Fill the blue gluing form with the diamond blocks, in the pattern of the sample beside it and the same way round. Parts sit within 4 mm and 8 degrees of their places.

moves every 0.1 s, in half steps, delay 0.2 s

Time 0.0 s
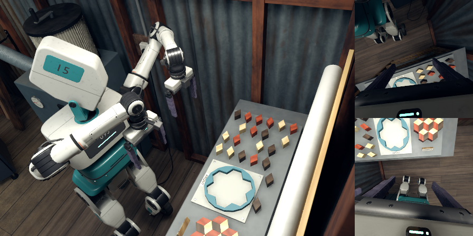C545 R439723428500600500434500425128e375669390 L471733498500600500566500576128e452681569

hold
B500500498
B500500492
B501500484
B501500476
R500500498 L500500498 B501500468
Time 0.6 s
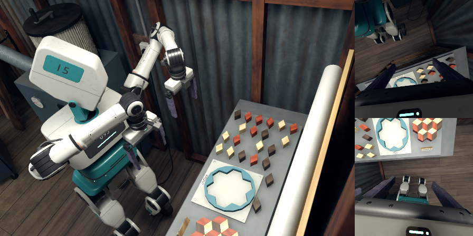C545 R438723426500600500433500426128e374669390 L471733496500600500567500574128e453681569

L500500498 B501500461
B502500454
B502500448
B502500442
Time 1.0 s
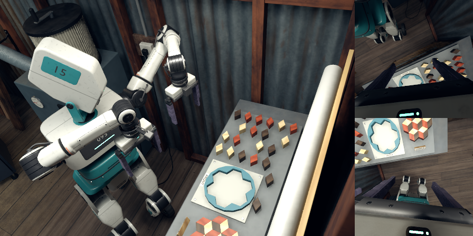C545 R431723417500600500424500435128e363669389 L473733482500600500576500565128e464681555

B502500436
R498500500 B503500431
L500500498 B503500428
R500500498 B503499425
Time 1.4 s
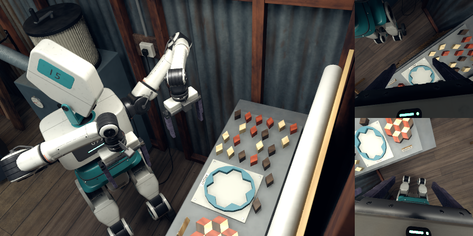C545 R420723406500600500414500448128e350669389 L472733463500600500585500552128e474681540

B503499422
B503500420
B502500419
B502500418
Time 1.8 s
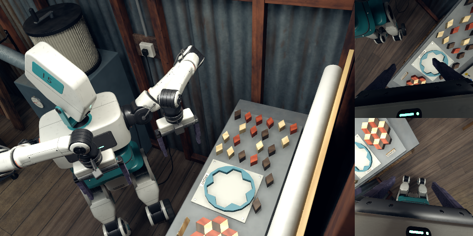C545 R402723393500600500405500470128e330669393 L466733436500600500595500530128e486680511

B503500419
B503500421
B503500423
B503500426
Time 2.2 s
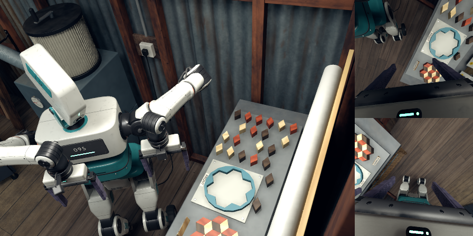C545 R379723385500600500400500495128e310669403 L452733411500600500600500506128e490680478

B503500430
B502499434
B502499438
B502500444
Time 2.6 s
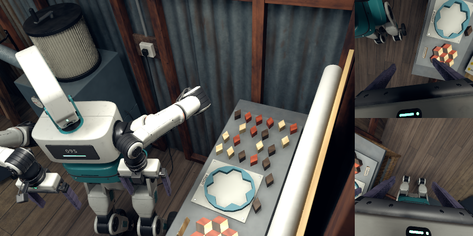C545 R358723382500600500401500517128e295669416 L435733392500600500599500483128e487680448

B502500451
B502500458
B501500464
B501500471
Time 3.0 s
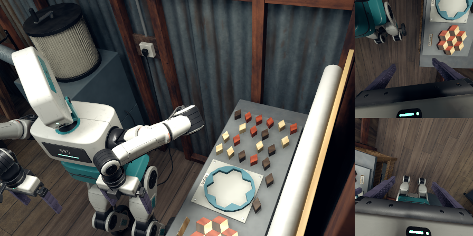C545 R343723384500600500406500533128e285669428 L420733380500600500594500467128e480680426

R502500500 L502500502 B501500479
B500500488
R502500500 L502500500
R502500502 B495500499
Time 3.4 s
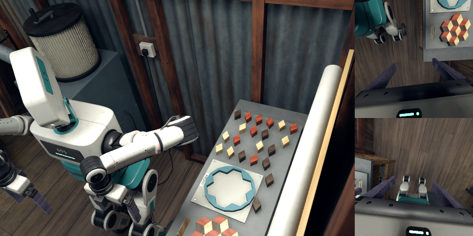C545 R335723385500600500409500541128e281669435 L412733376500600500591500460128e475681415

B485500498
B474500496
L503498506 B464500495
B456501494
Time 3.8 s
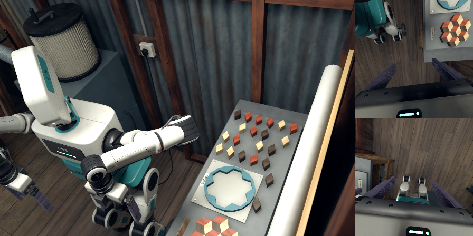C545 R337723391500600500409500542128e283669442 L414734380500600500591500459128e477681419

B448501493
B442500492
B438500492
B435500491
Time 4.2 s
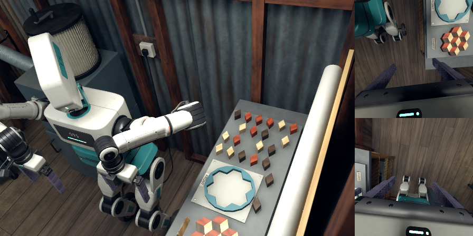C545 R344723409500600500410500543128e289669457 L420734397500600500590500457128e483681432

B434501491
B435501491
B437501492
B441500492
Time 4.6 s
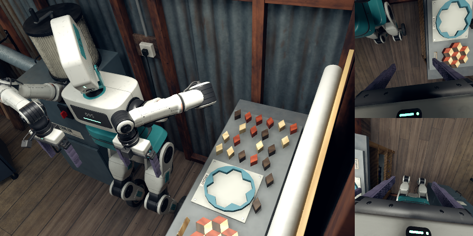C545 R354723436500600500411500546128e301669485 L430733422500600500589500455128e493681454

B447500493
B455500494
B463500495
B472500496
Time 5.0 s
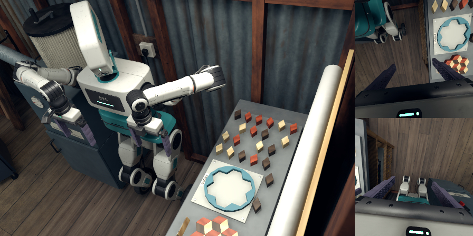C545 R364723459500600500412500548128e312669511 L440733444500600500588500453128e504681475

B483500498
B493500499
hold
hold
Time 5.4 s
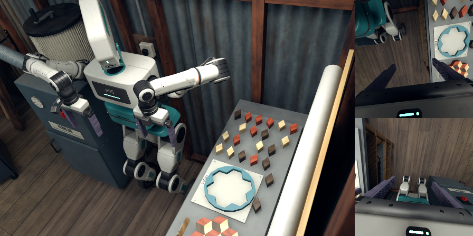C545 R368723469500600499413500548128e318669523 L444733453500600500588500452128e509681486

hold
hold
hold
hold
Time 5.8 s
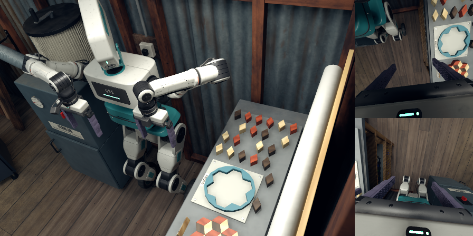C545 R368723469500600500413500549128e318669523 L444733452500600500588500452128e509681485

hold
L500496498498500502500
L497492494496498502500
L497486490493498505500
L496480486489498509500e512520499
L496472482485496512500e518530496
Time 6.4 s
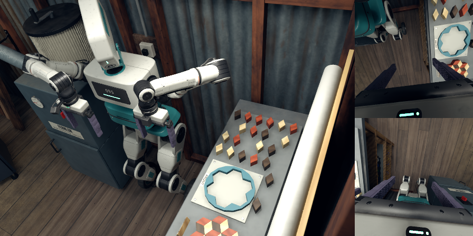C545 R368723469500600500413500548128e318669523 L443732452499600498588500452128e510681486

L495466478484494516500e516530498
L495458476480492519500e518534500
L495448474476492521500e518540496
L499440474475490525500e517544494
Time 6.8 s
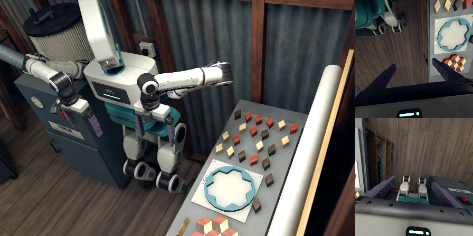C545 R368723469500600500413500548128e318669523 L442727448490599488589504455128e513687486

L503432473475488529500e517550490
L507424475474486533500
L511416476472484538500
L520408481471484542500
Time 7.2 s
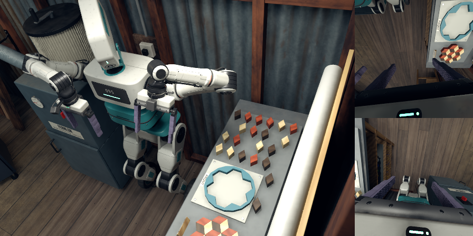C545 R368723469500600500413500548128e318669523 L442713442473591469591514460128e517697484

L529404486472484548500
L539402489472482554500
L552402494475482558500
L563404500480484563500
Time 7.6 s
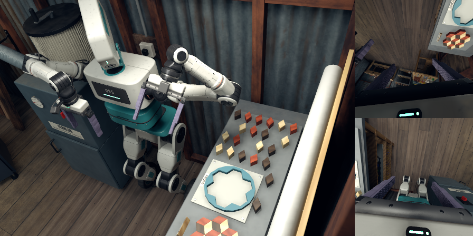C545 R368723469500600500413500549128e318669523 L446693438451569447587536466128e519710481

L573410505482488569500
L584418508485490572500
L592430507489494576500
L597444506494500579500e440540439
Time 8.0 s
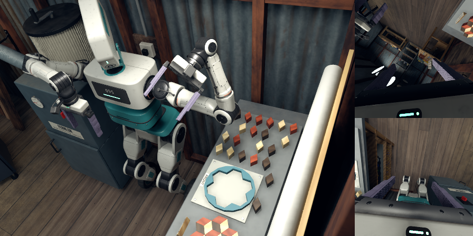C545 R368723469500600500413500549128e318669523 L460672438433530432565569467128e513725470

L597460504496506581500e425530431
L585476502498516579500e419520435
L559490507497528573500e412510438
L529498519492536562500e402498440
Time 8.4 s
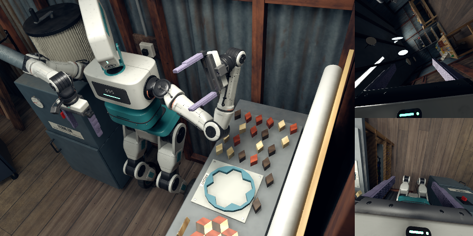C545 R368723469500600500413500549128e318669523 L484659440429477433506592462128e496735453

L500498534480542549500e394490445
L491498543473542544500e391480453
L502498534471536544500e388466461
L518494514472530548500e388448472
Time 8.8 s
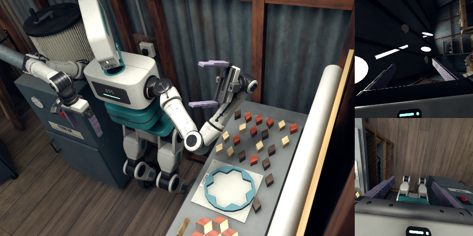C545 R368723469500600500413500549128e318669523 L489658444431444454459582460128e479734444

L529490490476528553500e389428482
L531486472483528555500e391410495
L532484464485528554500e402400510
L541486459483526555500e424398522
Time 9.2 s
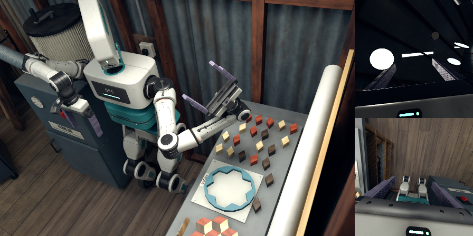C545 R368723469500600500413500548128e318668523 L493657447451414485423551461128e453723437

L553492455481526557500e445398531
L556498447481526559500e462402537
L547498438483526557500e473406544
L528492432484528552500e478410549
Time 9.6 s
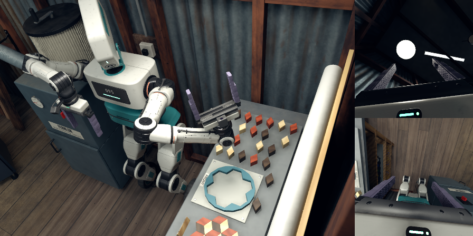C545 R368723469500600500413500548128e318669523 L502654438491400504403508476128e436700442

L508482431488530548500e481414555
L487470431489532544500e483418561
L472456435489534538500e488426564
L457442443490534531500e492432565
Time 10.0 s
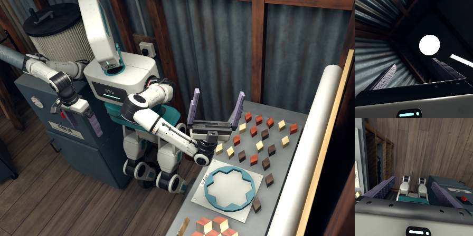C545 R368723469500600500413500548128e318669523 L508652423533407514406466499128e431680452

L446430454491534525500e492438567
L435422466489538522500e491444572
L426420469484550520500e485452574
L423436467478564519500e475464574
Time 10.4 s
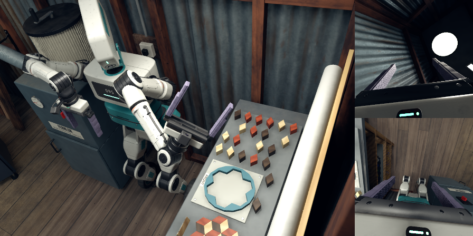C545 R368723469500600500413500548128e318669523 L498640411559420510421445526128e429665467

L436470468476566519500e467480559
L456500469480556517500e467492540
L468514472484544514500e471500526
L475518475486538514500e476502519
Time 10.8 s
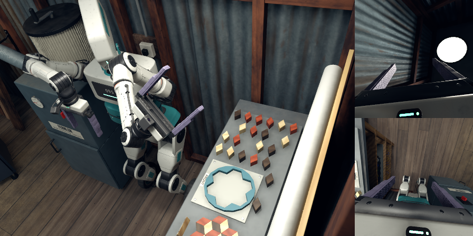C545 R368723469500600500413500549128e318669523 L482627404572431492450441564128e424657482

L479520478486532514500e478502517
L482518484487526512500e481504512
L484516486491522511500e483504512
L486514488491520511500e487502512
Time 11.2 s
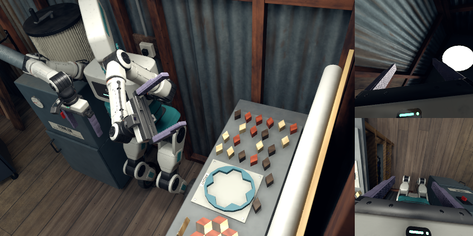C545 R368723469500600500413500548128e318669523 L476630399574437478479446582128e418657487

L489512491493516509500e489502509
L491510493495512507500
L493506495497508504500
hold
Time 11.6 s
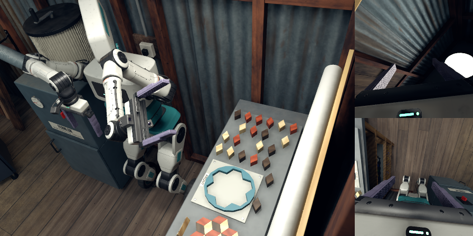C545 R368723469500600500413500549128e318669523 L473633396575441470496451587128e415658489

hold
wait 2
L504504500
L508508499498498500500
L514512496e492508487
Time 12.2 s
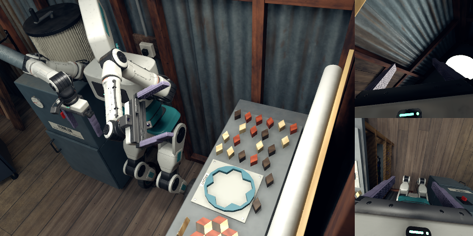C545 R368723469500600500413500549128e318669523 L472634395575442468500453588128e415658490

L520518496498498502500e490512485
L524522499496496502500e492514481
L530526500494496503500e493516477
L536528500494496503500e493518473
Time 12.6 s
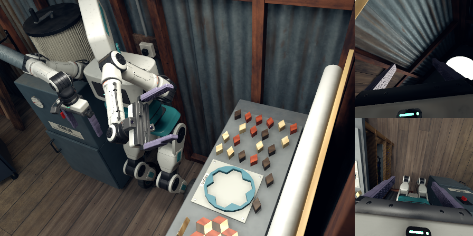C545 R368723469500600500413500548128e318669523 L475637395576442470500454589128e414659488

L540530501494494501500e490522469
L541532505492494501500e490526465
L543532509490494501500e489530463
L546530512488492499500e489534461
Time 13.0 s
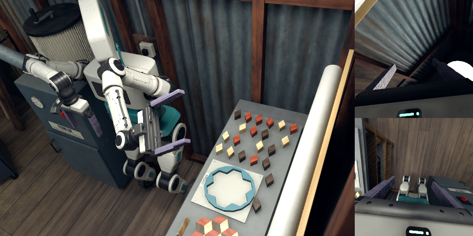C545 R368723469500600500413500548128e318669523 L483643395578442476497458591128e412663482

L547530518486492498500e489540459
L543526521483494494500e489544459
L541522525481494492500e489550457
L538516530479496491500e489554457
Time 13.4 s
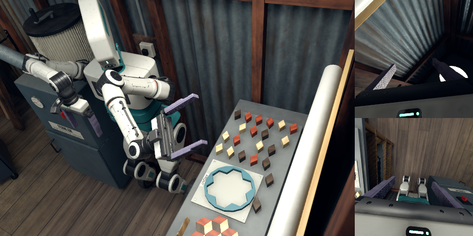C545 R368723469500600500413500549128e318669523 L493650398578440485492466594128e409671473

L530510533478498487500e487560461
L523502537476500485500e491564461
L515496538473502481500e491570463
L503490540473506477500e494574465
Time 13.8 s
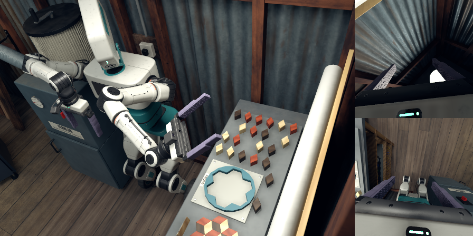C545 R368723469500600500413500549128e318669523 L501653404573432498487483598128e407683464

L491484537472510473500e494580468
L476478535472516469500e496590470
L462476531472522465500e499590476
L449474526473528463500e502592482
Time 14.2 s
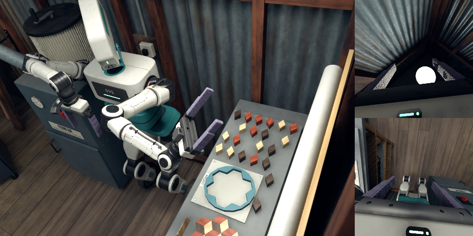C545 R368723469500600500413500549128e318669523 L502651412561421510491505599128e405699456

L436472518475534461500e506596485
L426470503483542462500e509602493
L427466477496548468500e510592499
L443462449514546482500e510574503
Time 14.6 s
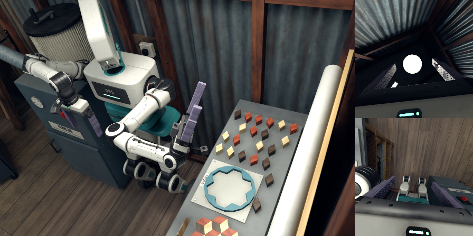C545 R368723469500600500413500548128e318669523 L491645418540410517517525595128e405720452

L473464431528536499500e508548503
L503474429536520512500e502524504
L526486436539508521500e500508502
L544500446538500528500e498502502
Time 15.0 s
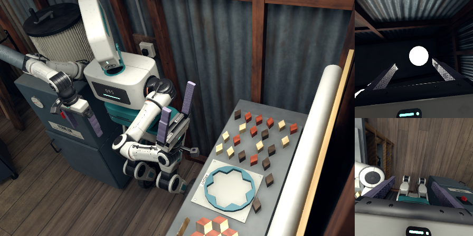C545 R368723469500600500413500549128e318669523 L479637409530405498551514585128e407736452

L553512459536494532500e500500500
L559522473534492534500
L563532488531488538500
L565542506527484541500e495488505
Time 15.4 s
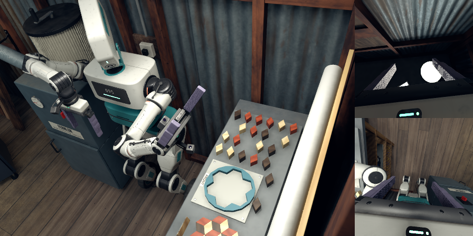C545 R368723469500600500413500548128e318669523 L487636397548417472551500586128e407737452

L559550523525484541500e506504497
L559558537522480544500e500496500
L555562554516478544500e498488500
L547568567512476545500e498494500
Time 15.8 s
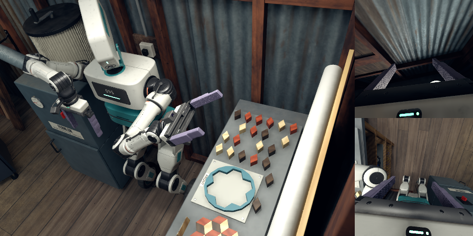C545 R368723469500600500413500548128e318669523 L501645397572442463542494590128e407736452

L541574571510476547500e500492498
L536582578506476550500e503490496
L532590581500474550500e503490496
L528600579496474553500e507486493
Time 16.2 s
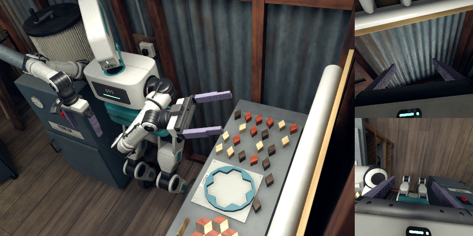C545 R368723469500600500413500549128e318669523 L512660411592474473528497596128e406734452

L527612571491474558500e513482488
L527628559486472562500e524476481
L529648543480470567500
L531664524477468571500
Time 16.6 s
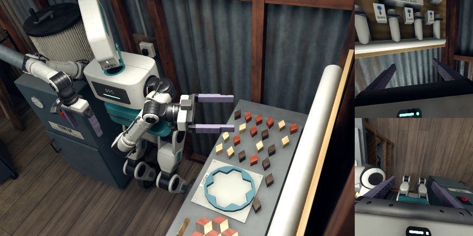C545 R368723469500600500413500548128e318668523 L518682428599512491508506599128e407732451

L525662507474470568500
L513646494475474561500e541460477
L501628488479476555500e536458483
L490614485480478551500
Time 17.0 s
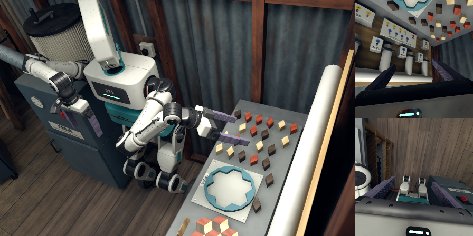C545 R368723469500600500413500549128e318669523 L525716434580559506478520595128e416725445

L484604484482480547500
L478592483483480542500
L472578483487482540500e531474492
L468568484489484538500e526472495
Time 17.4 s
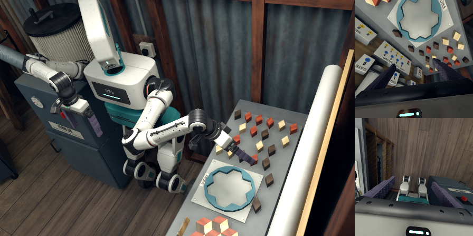C545 R368723469500600500413500549128e318669523 L523742431550587507453520586128e425718442

L466558484490484533500
L468546484492486529500
L470536486493488527500
L472530489493490523500
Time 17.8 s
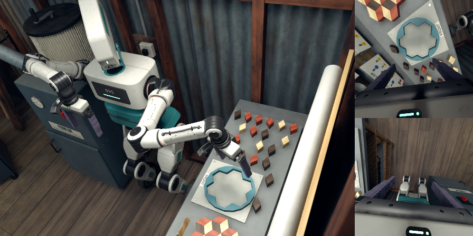C545 R368723469500600500413500549128e318669523 L516758428522597504437511577128e431714440

L477524491494492517500
L483516492498494512500
L489510493499496510500
L494506497499498506500
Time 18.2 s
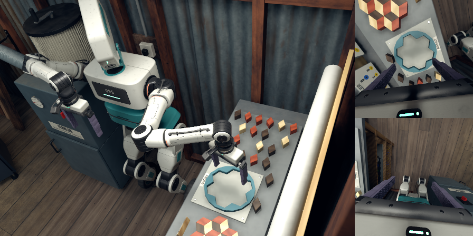C545 R368723469500600500413500549128e318669523 L510765425505600501430503571128e434712440

hold
hold
hold
L513500488500500500460
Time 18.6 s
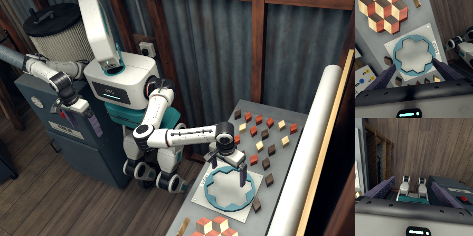C545 R368723469500600500413500549128e318669523 L508767424500600500428500570128e436711439

L529500476500502500460
L547500460500502500460e552490496
L560500448500502500500
L564504444498504498500
